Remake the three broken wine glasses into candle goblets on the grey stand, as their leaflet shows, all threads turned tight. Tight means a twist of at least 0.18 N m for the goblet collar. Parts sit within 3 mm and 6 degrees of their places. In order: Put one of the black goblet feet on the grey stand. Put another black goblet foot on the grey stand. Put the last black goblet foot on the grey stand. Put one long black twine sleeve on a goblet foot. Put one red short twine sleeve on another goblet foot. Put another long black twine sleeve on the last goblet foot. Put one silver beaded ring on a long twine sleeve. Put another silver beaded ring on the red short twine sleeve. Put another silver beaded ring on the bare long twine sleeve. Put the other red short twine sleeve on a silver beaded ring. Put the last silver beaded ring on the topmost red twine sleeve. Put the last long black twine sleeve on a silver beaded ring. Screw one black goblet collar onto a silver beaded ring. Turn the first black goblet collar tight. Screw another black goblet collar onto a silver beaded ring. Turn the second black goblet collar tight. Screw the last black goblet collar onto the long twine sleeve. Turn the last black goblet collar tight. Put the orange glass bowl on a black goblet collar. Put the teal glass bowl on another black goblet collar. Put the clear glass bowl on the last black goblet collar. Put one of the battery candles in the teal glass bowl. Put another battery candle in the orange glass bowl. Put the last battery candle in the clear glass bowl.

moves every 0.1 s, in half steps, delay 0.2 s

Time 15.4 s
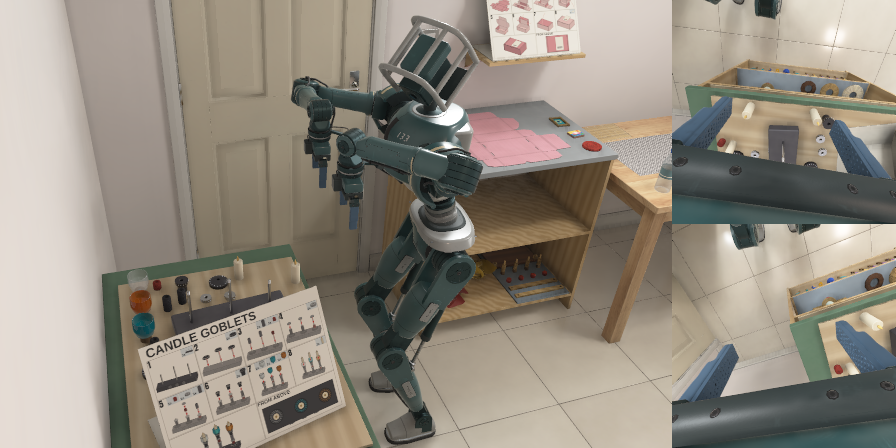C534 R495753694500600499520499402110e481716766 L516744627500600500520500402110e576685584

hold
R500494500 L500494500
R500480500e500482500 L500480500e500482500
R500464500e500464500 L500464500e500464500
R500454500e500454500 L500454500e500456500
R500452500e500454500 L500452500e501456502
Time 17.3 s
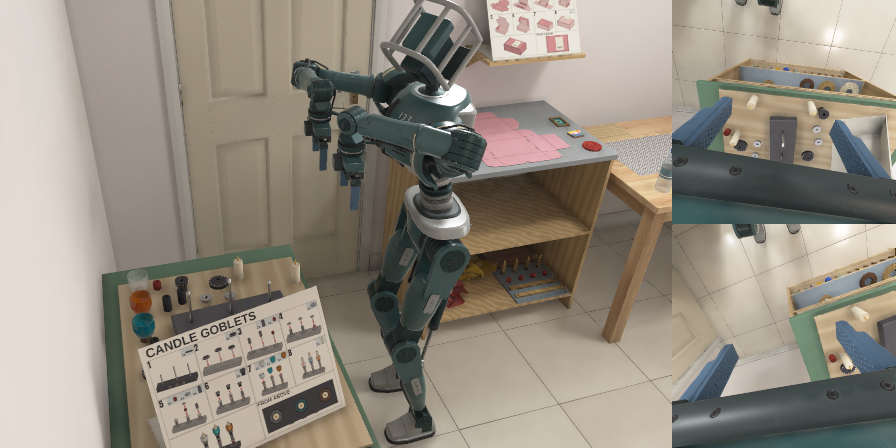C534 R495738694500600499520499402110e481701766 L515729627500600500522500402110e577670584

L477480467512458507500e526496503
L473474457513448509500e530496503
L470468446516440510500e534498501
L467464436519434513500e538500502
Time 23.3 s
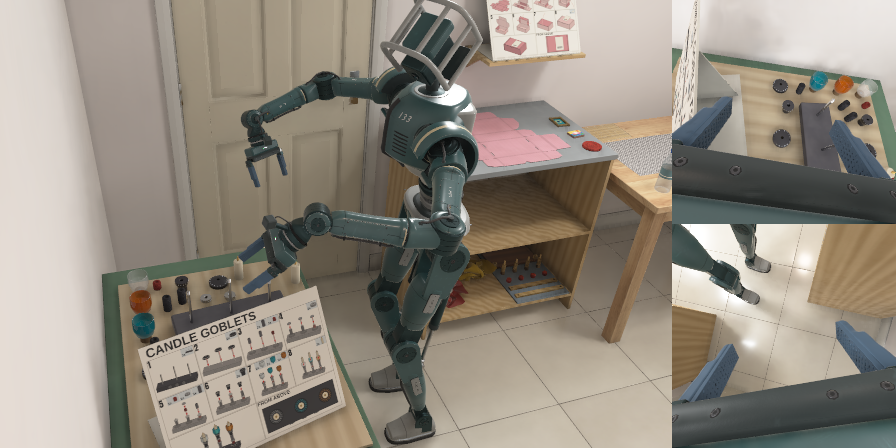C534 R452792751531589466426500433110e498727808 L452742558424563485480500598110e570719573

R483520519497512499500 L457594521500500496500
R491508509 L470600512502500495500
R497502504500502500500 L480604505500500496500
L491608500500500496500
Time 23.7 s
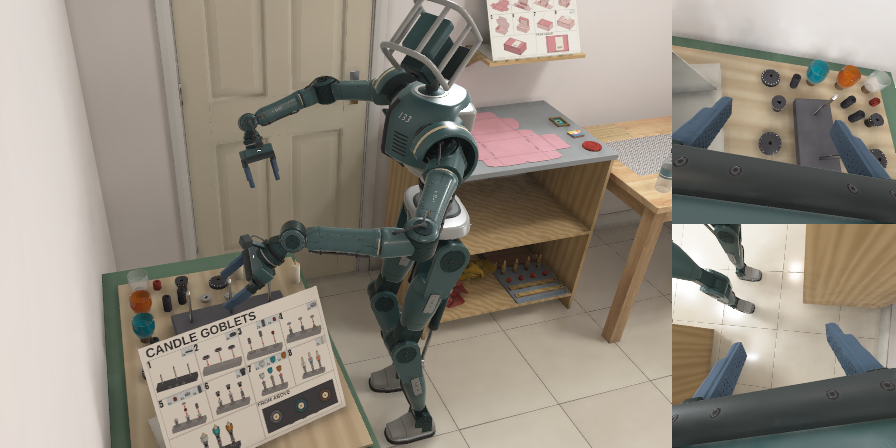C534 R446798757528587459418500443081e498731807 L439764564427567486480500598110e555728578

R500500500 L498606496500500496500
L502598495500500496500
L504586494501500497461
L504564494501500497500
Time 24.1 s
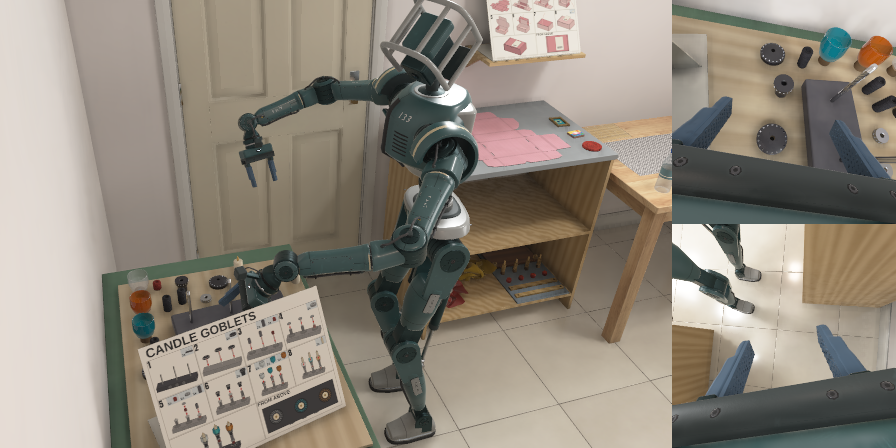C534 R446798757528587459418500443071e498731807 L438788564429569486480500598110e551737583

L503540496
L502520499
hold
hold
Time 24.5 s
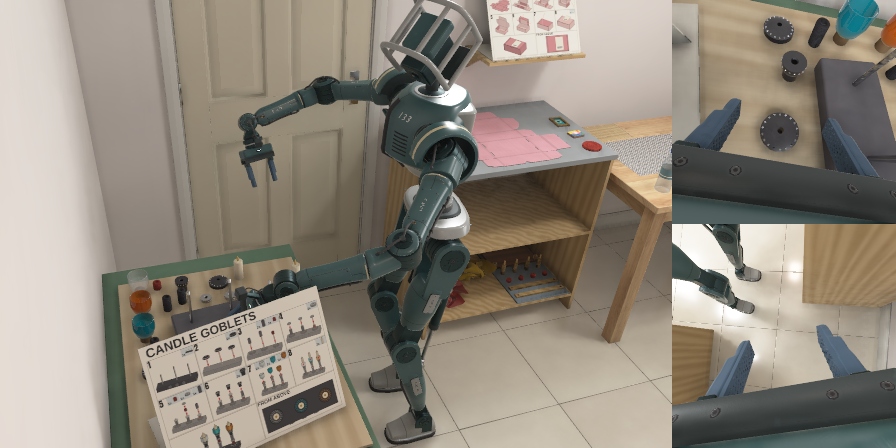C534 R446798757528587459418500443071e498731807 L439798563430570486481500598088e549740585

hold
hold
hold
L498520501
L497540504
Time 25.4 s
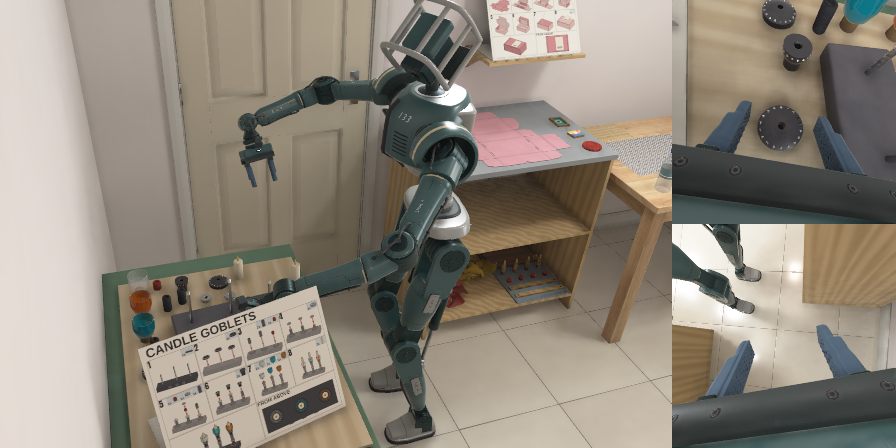C534 R446798757528587459418500443071e498731807 L439806564430570486481500598071e547743587

hold
L500502500
L500500500500500500474
hold
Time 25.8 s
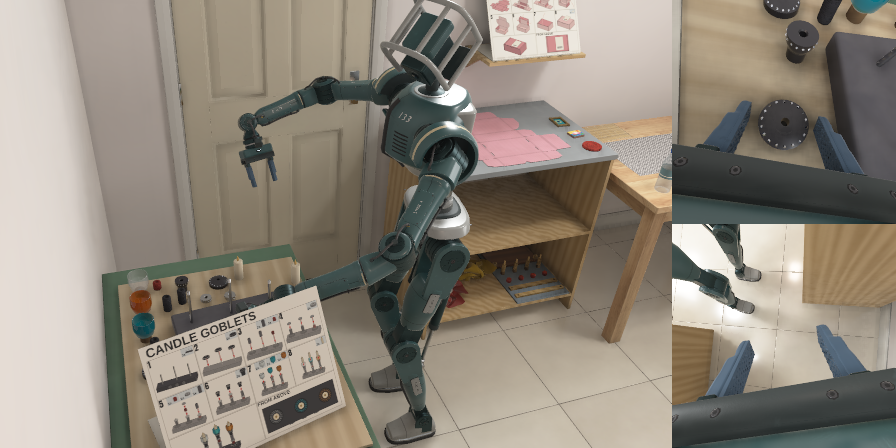C534 R446798757528587459418500443071e498731807 L439809564430570486481500598071e546745589

L500500500
hold
hold
hold
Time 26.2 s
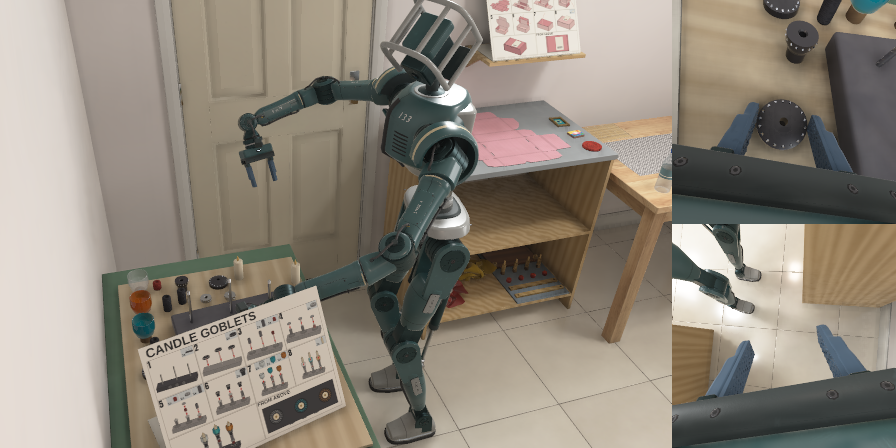C534 R446798757528587459418500443071e498731807 L438809564430570486481500598055e546745589

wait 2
R489496496500504500500 L501474502
R480492494500508500500 L504446503500502500500
R472490493497510499500 L512420507501504502500e533460462
R472490493497512499500 L519410517500506504500
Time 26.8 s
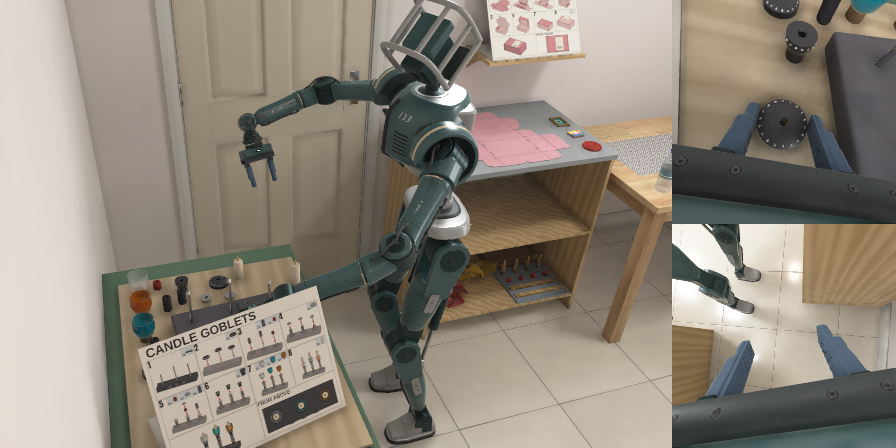C534 R446798757528587459417500444071e498731806 L439807564430570486481500598055e547745588

R477492493500510500500 L525412534
R485494496500506500500 L530422550499504503500
L534434566500506504500
R497500499 L537448578502506504500
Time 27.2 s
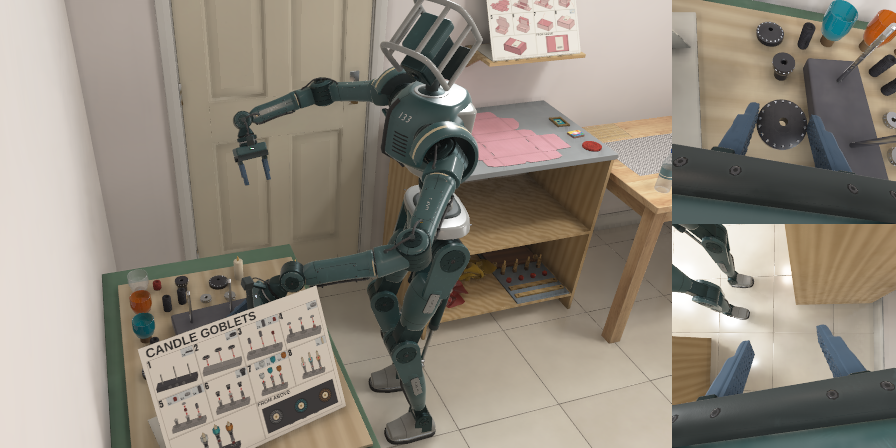C534 R439796755525586456413500451071e495731803 L443787569428569488483500599055e558734579

L538460584501504502500
L540472589501504502500
L539478595501504502500
L535484596500506500500
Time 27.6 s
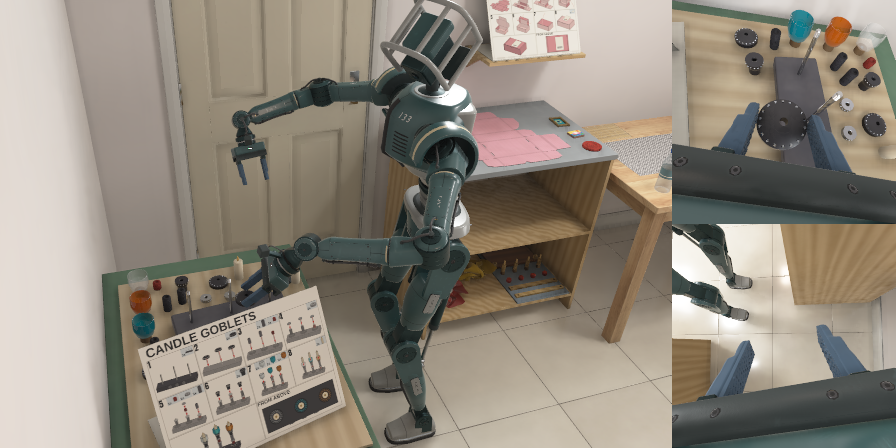C534 R439795755525586455413500452071e495731802 L452776586426567490487500599055e566731576

L531488598500512500500e500500500
L527490602501520502500e496498500
L522492602500528500500
L517494605502534499500
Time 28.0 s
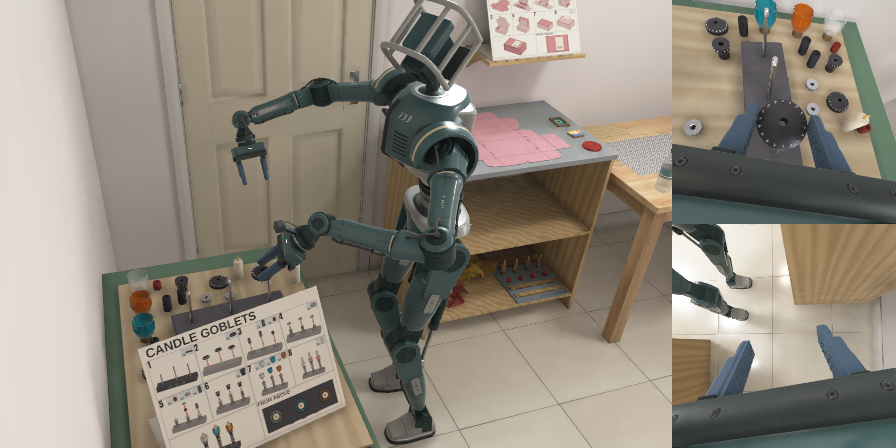C534 R439795755525586455413500452071e495731802 L458773605425566494492500600055e567731576

L513496607502536499500
L511498610500536500500
L503500609500536500500
L501504608499534498500
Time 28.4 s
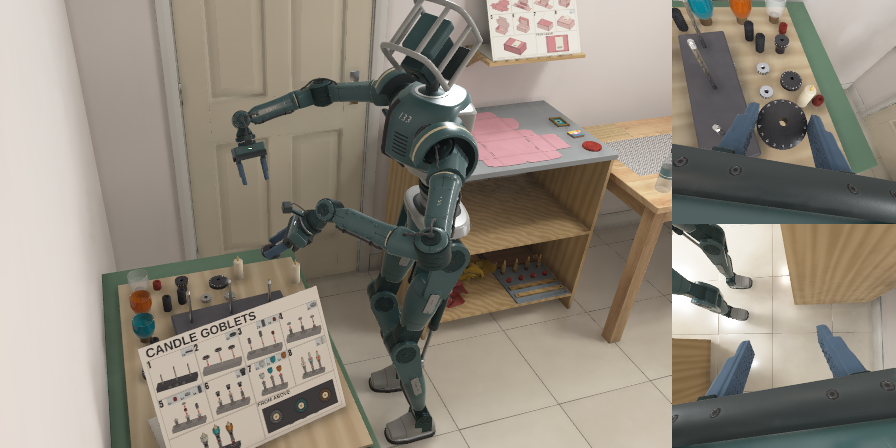C534 R439795755525586455413500452071e495731802 L463772631426566514519500598055e562734578

L496504608499534498500e442516528
L494506607501534497500e438514532
L493506605501532497500e435516540
L493506605499532498500e435516544
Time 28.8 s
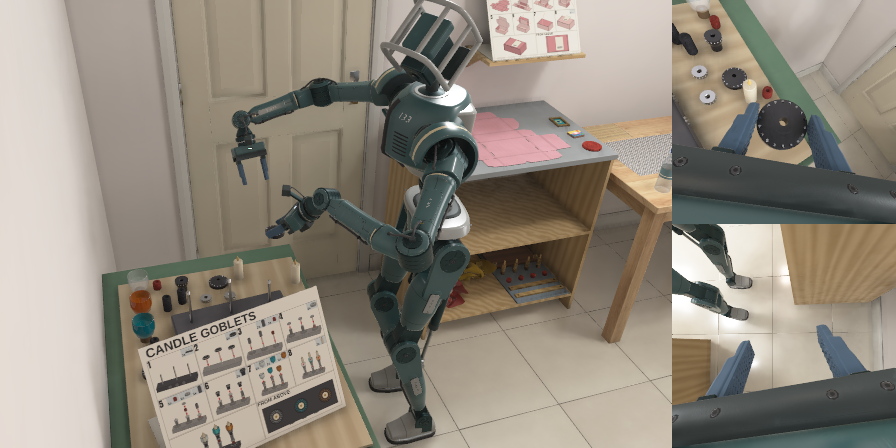C534 R439795755525586455413500452071e495731802 L462772655433567532544500590055e550739584

L493506596497530499500e441512544
L494506585499526498500e447508543
L496504562499518498500
L498502538499512498500
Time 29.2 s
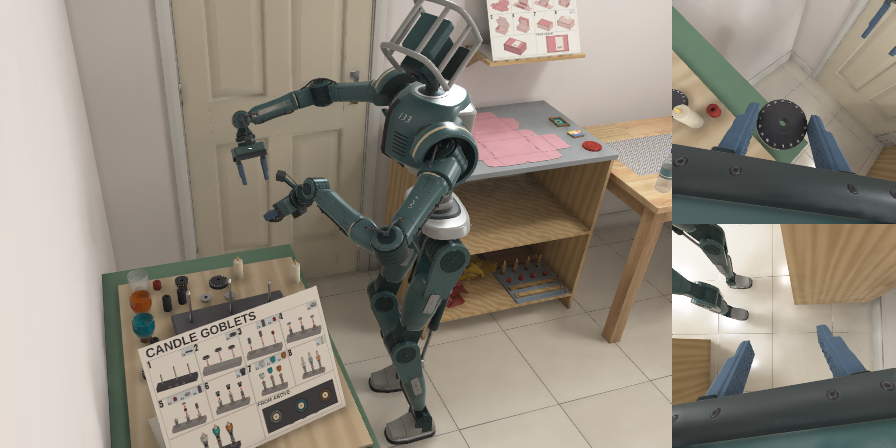C534 R439795755525586455413500452071e495731802 L461774675443569545562500579055e539741591

L500500518
L500500504
hold
hold
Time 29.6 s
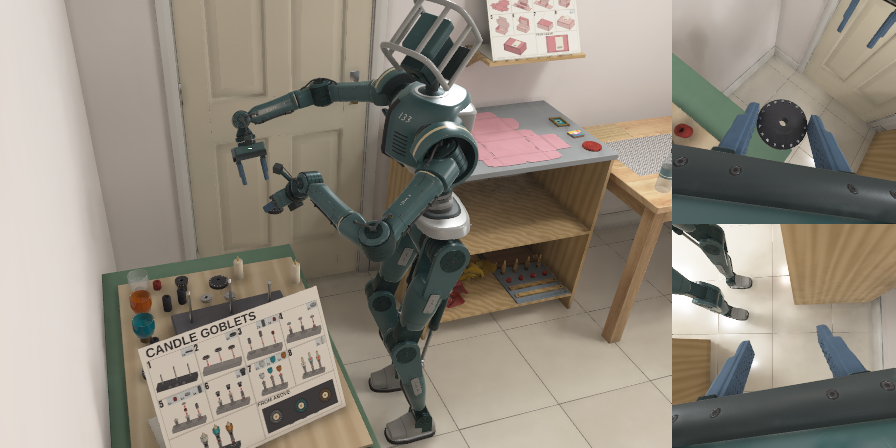C534 R439795755525586455412500452071e495731802 L460775685449570550570500572055e533742596

B501501503
B504503512
R500500500 B509505525
B514508538
B518511549
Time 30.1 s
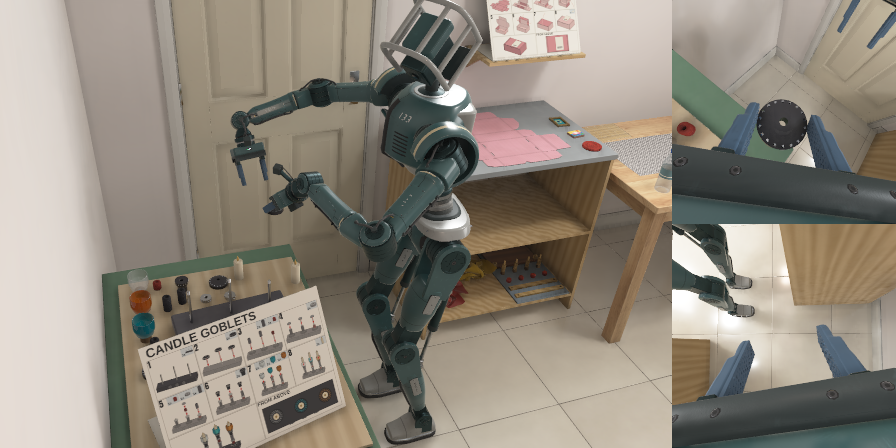C534 R438795752525586455413500450071e493731800 L460774682448570549568500573055e534742595

B521514558
B523516565
B525517570
B526518574
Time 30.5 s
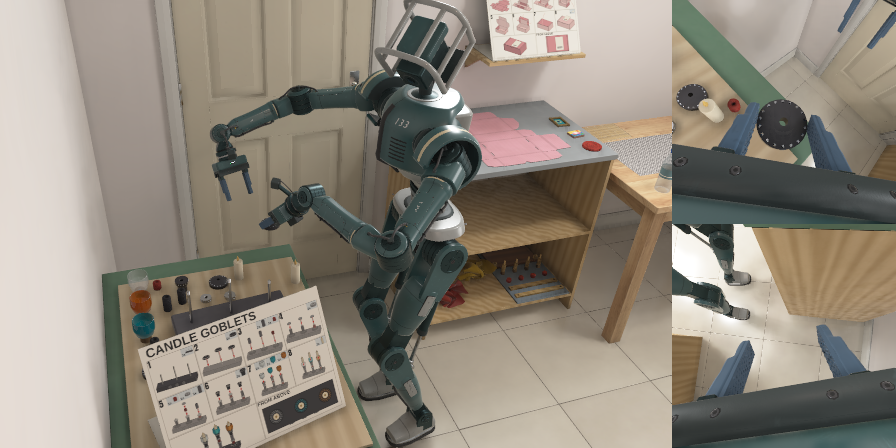C534 R427795725532586460421500438071e474731781 L459775659441570541557500582055e545742583

B526518575
B525517573
B524516568
B522515562
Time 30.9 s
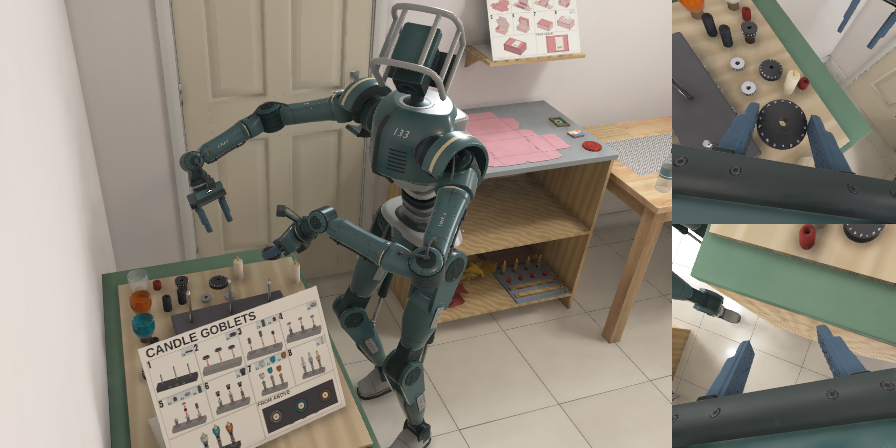C534 R418796679540586468437500422071e452731744 L464775622434570527537500593055e565742568

B519513554
B515510544
B511507532
B507504519
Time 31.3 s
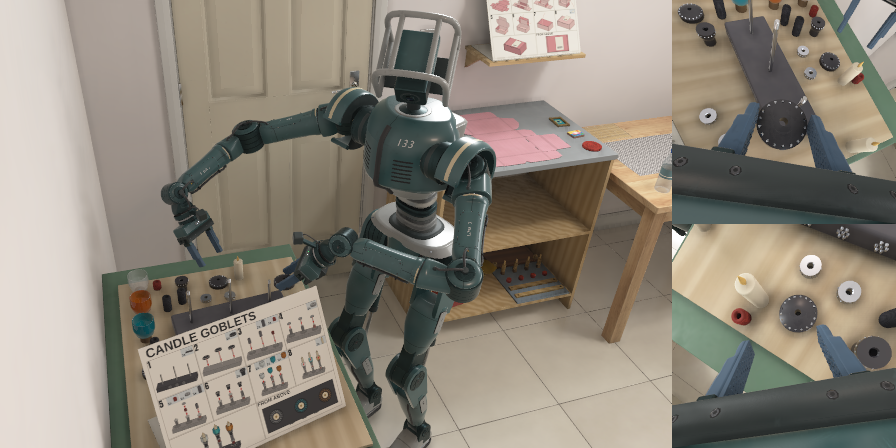C534 R419796636546586477455500411071e438731704 L476775590429570513517499599055e587742557

B503502508
hold
hold
hold
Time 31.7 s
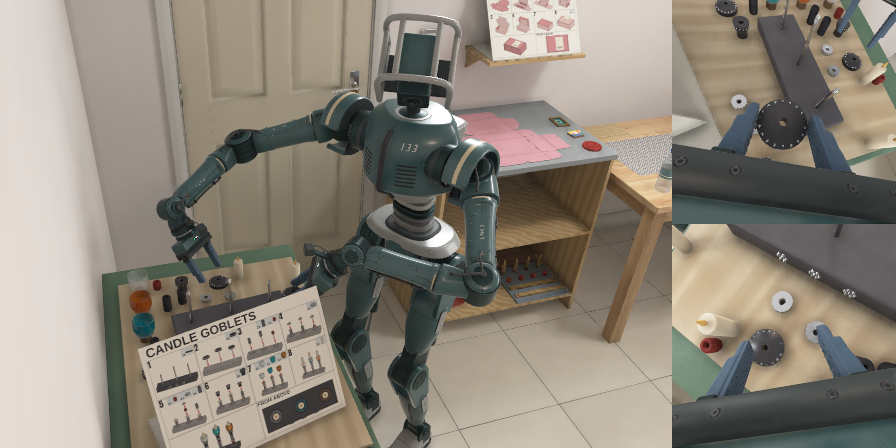C534 R420796626547586479459500409071e436731697 L480775582429570509512499599055e591742556

hold
L499500503500502500500
L494500525500508500500
L486502549499516498500
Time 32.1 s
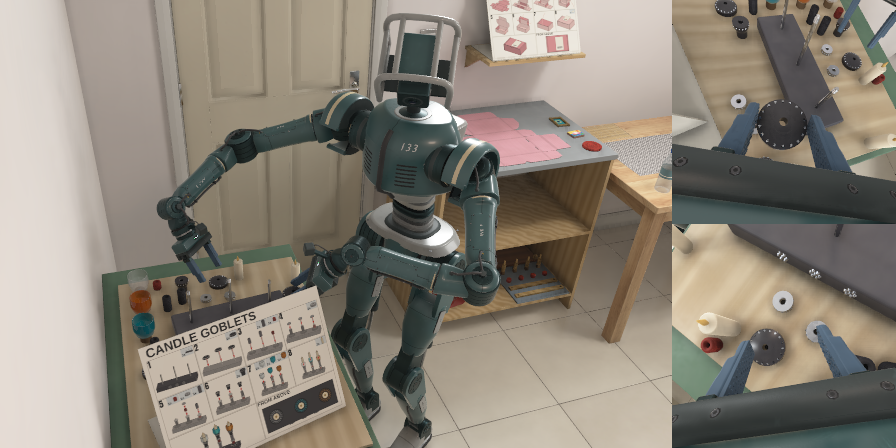C534 R420795626547586479459500409071e437731698 L480775583429570509513500599055e591742556

L481504567499520498500
L481504571499522498500
L485502556500518500500
L490500534500512500500
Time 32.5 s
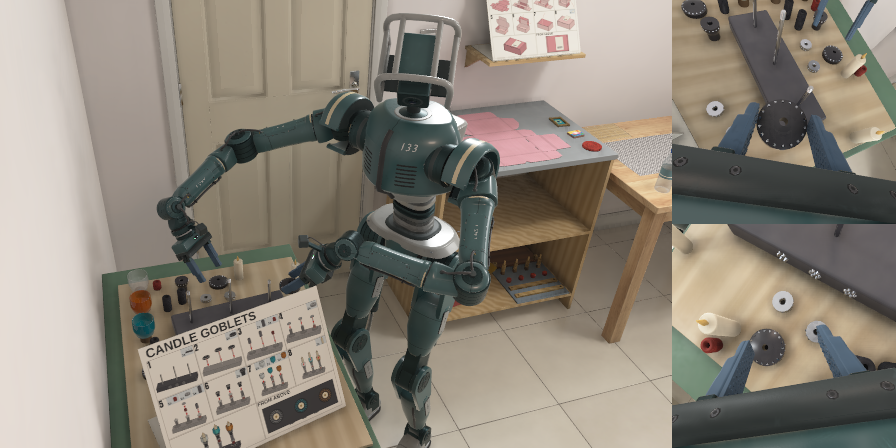C534 R420795626547586479459500409071e436731698 L476775596432571519527500596055e583743558

L497500517
L500500504500502500500
hold
hold
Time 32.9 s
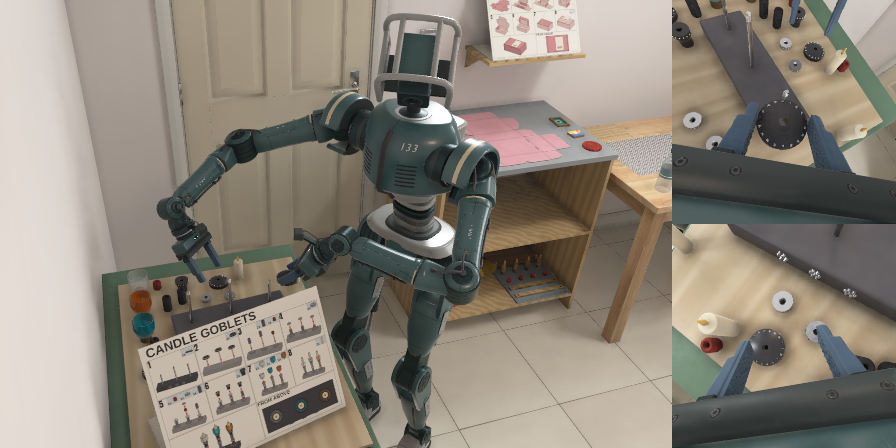C534 R420795626547586479459500409071e436731698 L475775601433571523532500595055e581744559

L468504511
L438508523
L440510522
L460512515
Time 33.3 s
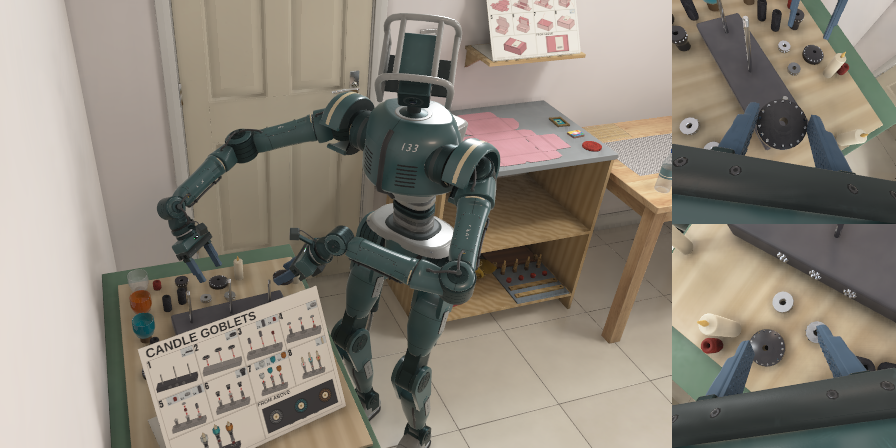C534 R421795626547586479459500409071e436731698 L470776602433571523532500595055e578744559

L483512506
L496514500
L499518498
L500518500
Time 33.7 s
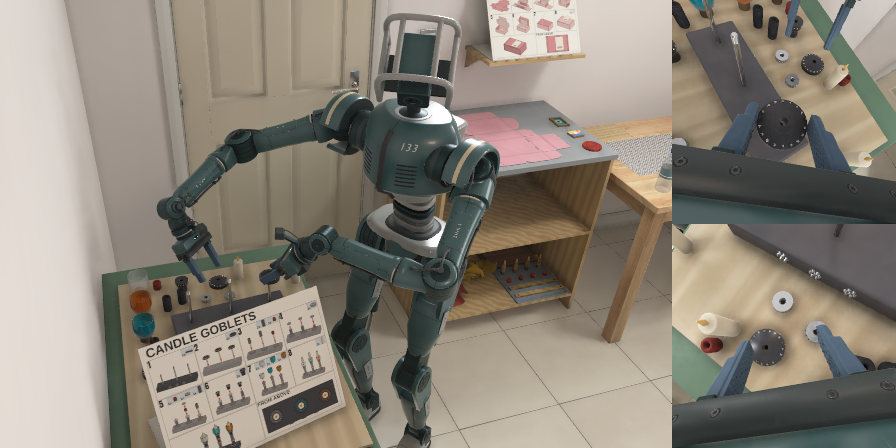C534 R420795626547586479459500409071e436731698 L463779605433571523532500595055e569745563

L501510502
hold
hold
L502524499
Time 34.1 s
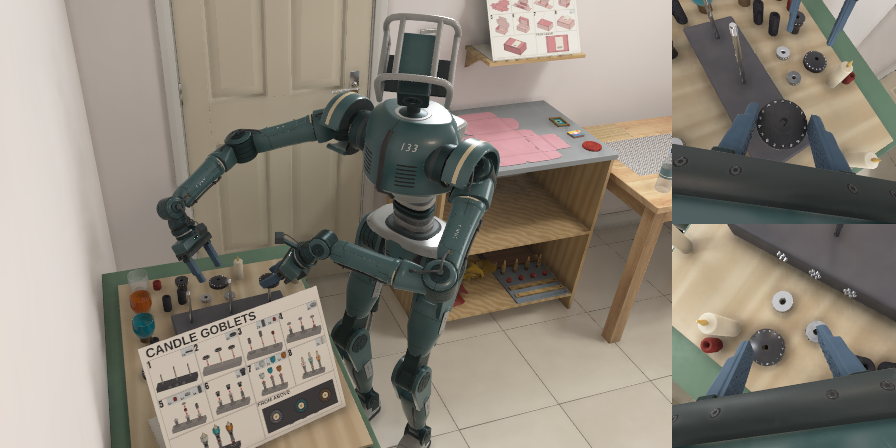C534 R420795626547586479459500409071e436731698 L462782605433570523532500595055e569747564

L502550499
L502560499e504518509
L502556499
L502556499
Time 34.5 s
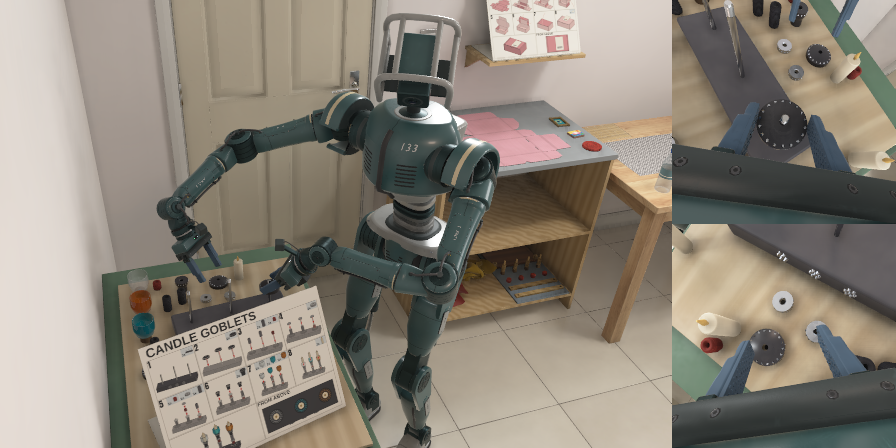C534 R420795626547586479459500409071e436731698 L462790605433570523532500595055e570750566

L502554499
L502536499
L502514499499500498514
L502504499
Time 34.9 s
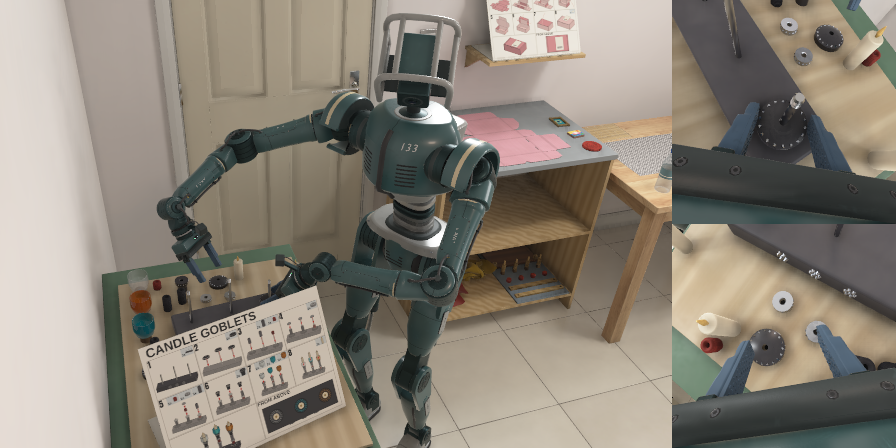C534 R420795626547586479459500409071e436731698 L462800605433570523532500595055e571754568

hold
hold
hold
hold
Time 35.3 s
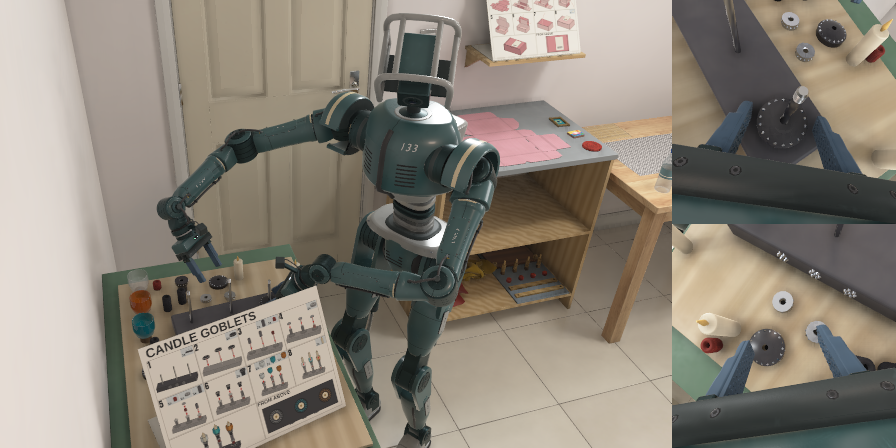C534 R420795626547586479459500409071e436731698 L463801605433571523532500595069e570754568

R505504511500496500500 L500474500
R513506523501492502500 L498444501
R517508532501490502500 L500418500
R517510532500490500500 L501408497500500500477
R514508524500492500500 L507422488499496498500
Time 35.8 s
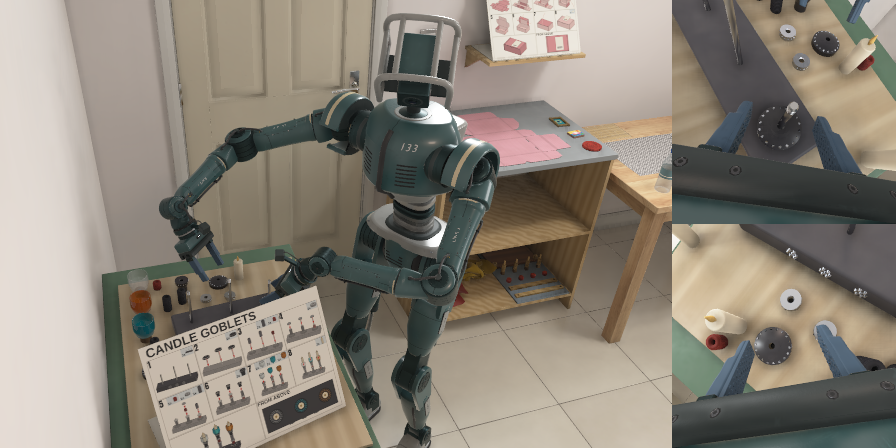C534 R422796629547586481463500407071e436731700 L463793605433571523532500595069e570752567

R510506515501494502500 L517446474500490496500
L528472456498482492500
R501500502 L534492437497476488500e527478478
L535512425498472486500
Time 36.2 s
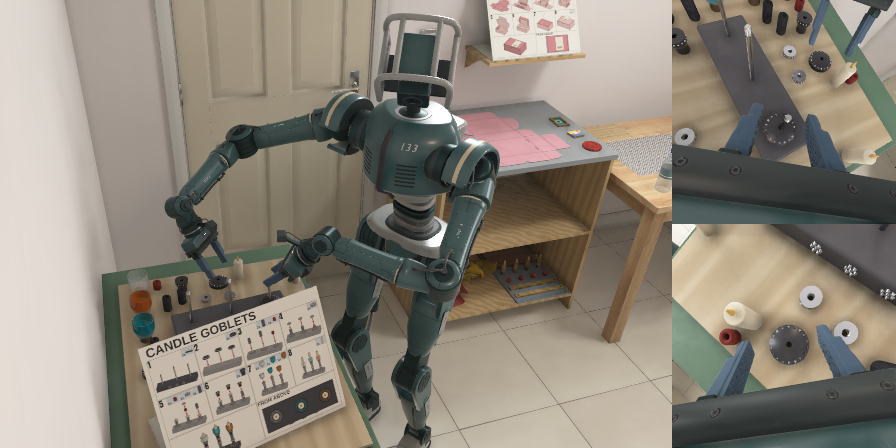C534 R425798634547587484468500405071e436731705 L465778601434572519527500596046e571745563

L531530421499468483500
R500500500 L524550424499466483500
L516562432499468485500
L510566446500472487500
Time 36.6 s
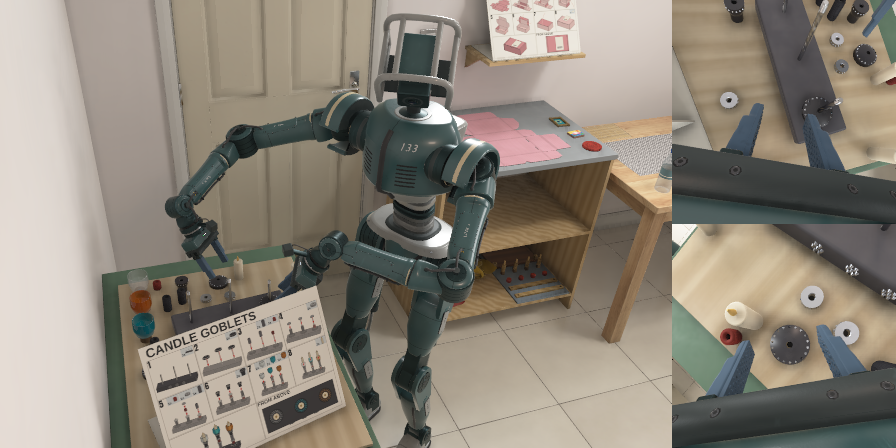C534 R425798634547587484468500405071e436731705 L473784583441581501501500600046e577743559

L506562457501474488500
L501546471502482490500
L500530482501488493500
L501514493
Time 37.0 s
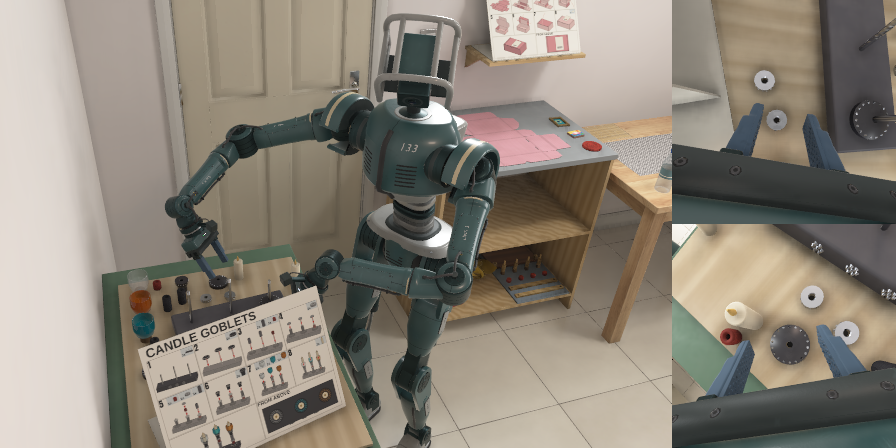C534 R425798634547587484468500405071e436731705 L475795573449585491483500599046e577746561

hold
L500500500
hold
R500504500
R499520498
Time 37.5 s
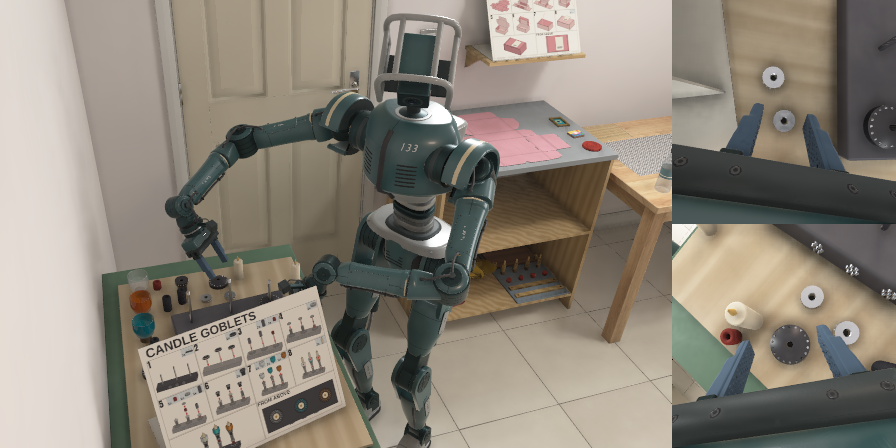C534 R425798634547587484468500405071e436731705 L475798572451586490480500598046e576747562

R498536496
R499542498
R500542500
R500530500
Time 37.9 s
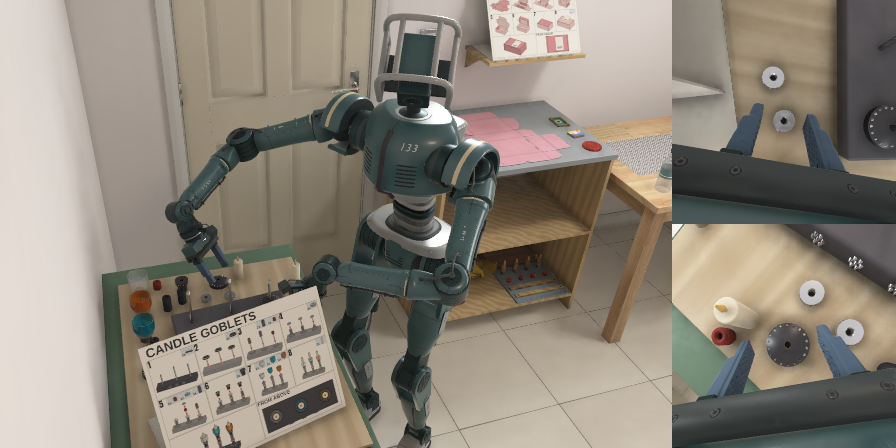C534 R425803634547587484468500405071e437733704 L475798572451586490480500598046e576747562

R501516497
R500508500
hold
hold
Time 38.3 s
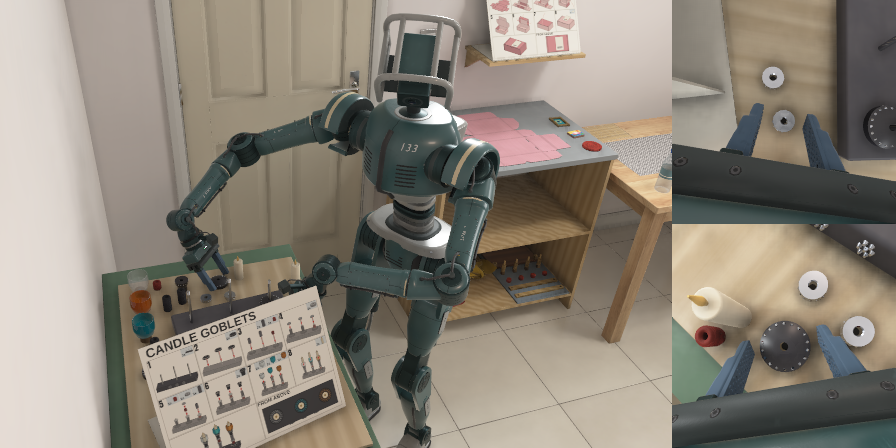C534 R425809634547587484468500405071e438736702 L475798572451586490480500598046e576747562

R500500500500500500474
hold
hold
hold
hold
